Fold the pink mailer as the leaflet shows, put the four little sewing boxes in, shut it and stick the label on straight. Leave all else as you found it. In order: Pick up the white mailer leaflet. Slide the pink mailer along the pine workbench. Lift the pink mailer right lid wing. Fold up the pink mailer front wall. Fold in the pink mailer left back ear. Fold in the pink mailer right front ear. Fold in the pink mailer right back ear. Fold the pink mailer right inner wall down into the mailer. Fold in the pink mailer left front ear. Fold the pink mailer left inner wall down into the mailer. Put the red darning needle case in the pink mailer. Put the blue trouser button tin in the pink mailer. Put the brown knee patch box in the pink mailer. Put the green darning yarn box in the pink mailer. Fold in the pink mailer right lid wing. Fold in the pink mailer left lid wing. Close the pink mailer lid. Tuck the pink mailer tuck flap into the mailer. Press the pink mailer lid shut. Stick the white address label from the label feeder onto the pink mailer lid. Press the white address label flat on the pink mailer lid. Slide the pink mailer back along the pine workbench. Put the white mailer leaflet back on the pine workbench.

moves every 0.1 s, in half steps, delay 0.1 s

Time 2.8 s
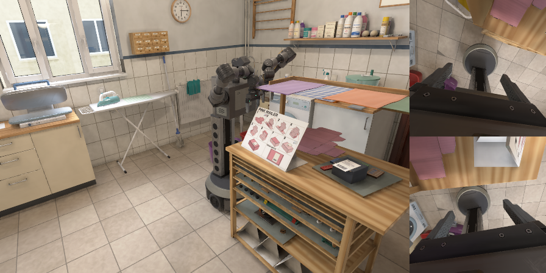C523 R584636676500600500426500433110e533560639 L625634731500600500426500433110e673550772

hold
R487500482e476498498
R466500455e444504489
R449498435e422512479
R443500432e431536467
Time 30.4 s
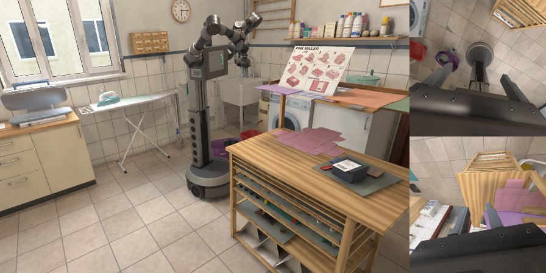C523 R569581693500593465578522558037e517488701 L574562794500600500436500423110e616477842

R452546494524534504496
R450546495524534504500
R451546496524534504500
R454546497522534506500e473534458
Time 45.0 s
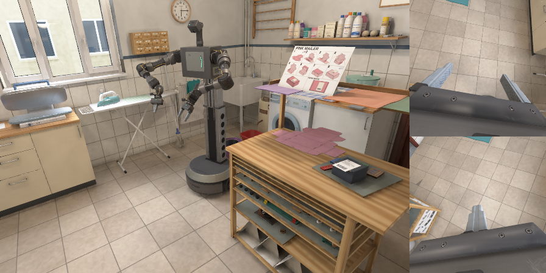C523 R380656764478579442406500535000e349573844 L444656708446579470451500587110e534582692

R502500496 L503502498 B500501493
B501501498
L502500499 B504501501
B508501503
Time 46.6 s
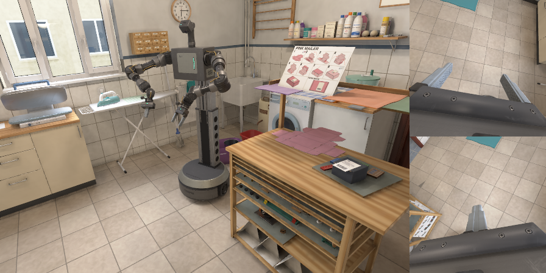C523 R367656725484579440403500526000e326572797 L437656676450579464442500582110e528582668

L502500499 B553501523
L502500499 B556501525
R501500497 B559501526
B562501527
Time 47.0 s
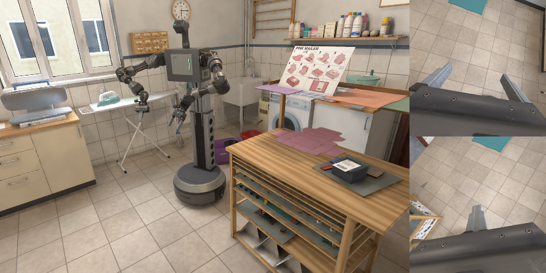C523 R361656699488579439402500519000e315572767 L435656655452579461437500577110e526582653

B563501530
B566501531
B568502532
B570502534
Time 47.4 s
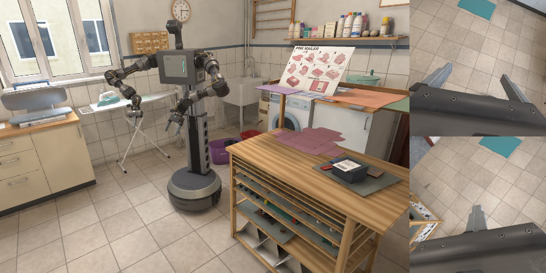C523 R356656662494579439400500509000e305572730 L433656626457579457429500571110e525582635

B572502534
B573502534
B574502535
B576502536
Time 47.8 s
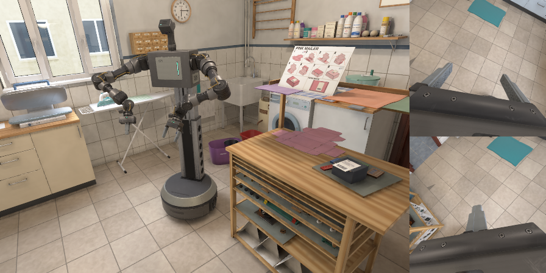C523 R355656630500579439400500500000e298572687 L435656600461579453423500564110e526582615

B578502537
B577503537
B579503538
B579503536
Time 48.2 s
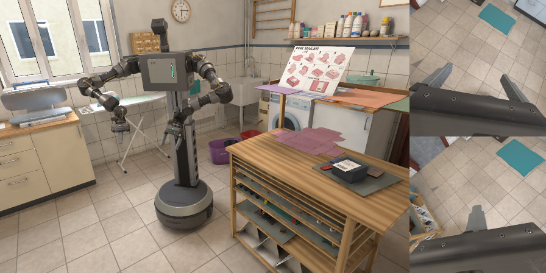C523 R358656590506579439401500489000e295572641 L441656570466579449417500556110e529582594

B580503536
B581503537
B580503537
B579503537
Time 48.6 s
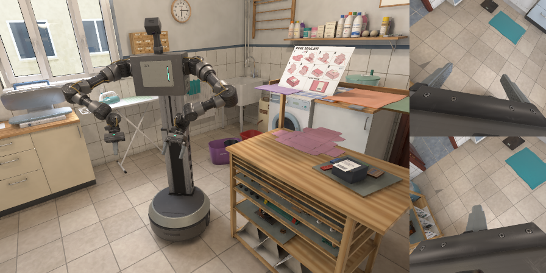C523 R365656551513579440402500479000e296572594 L449656539471579446411500546110e534582572

B580503537
B580503536
B578503535
B578503536
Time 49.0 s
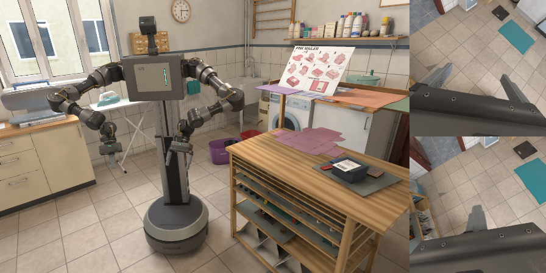C523 R376656512519579442405500468000e303572548 L462656510478579443407500537110e542582552

B576503535
B575503534
B573502533
B571502532
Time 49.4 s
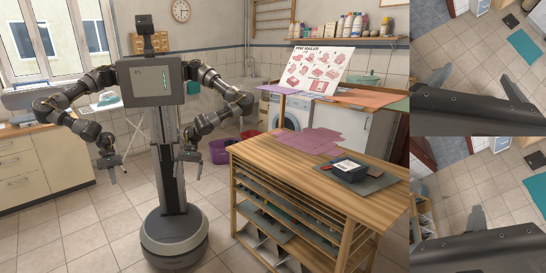C523 R393656472526579444409500458000e315572505 L478656479484579441403500525110e552582533

B569502532
B568502531
B567502530
B563502529
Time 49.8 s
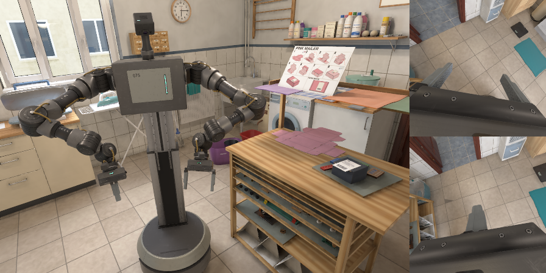C523 R407656445530579447413500450000e328572467 L491656460489579440402500518110e562582518

B562502528
B559502526
B557501525
B553501523
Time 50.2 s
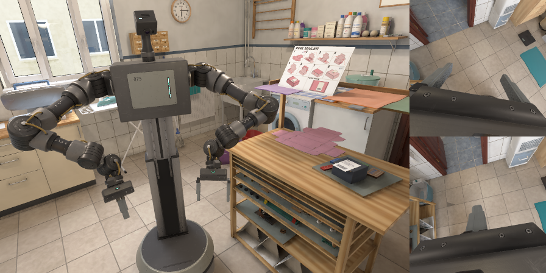C523 R427656416535579450418500442000e344572435 L509656438495579439400500508110e572582505

B550501523
B548501523
B545501520
B541501518
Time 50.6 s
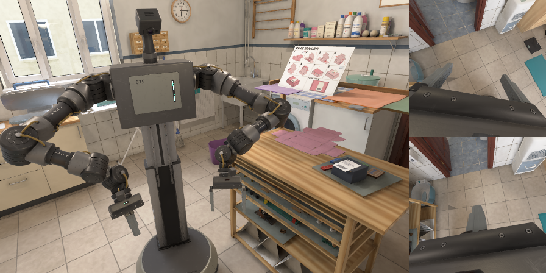C523 R441656397539579452422500437000e357572410 L522656425499579439400500502110e581582495

B538501517
B533501514
R498498504 B530500512
B527500511
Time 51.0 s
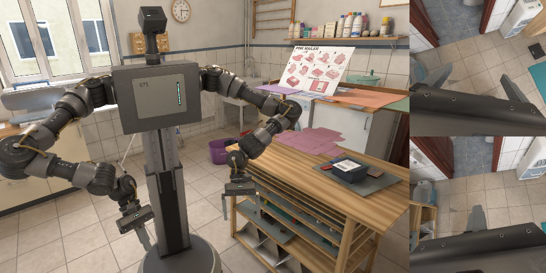C523 R453656384541579454425500434000e369572393 L532656415502579439400500497110e588582488

L498498501 B523500510
B519500510
B516500508
B513500507
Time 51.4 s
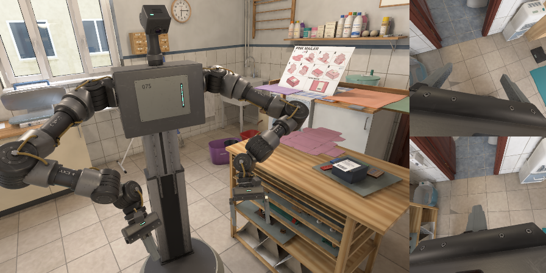C523 R460656376542579455427500432000e375572383 L538656409503579439400500494110e592582483

B508500505
B504500503
B502500504
B501500507
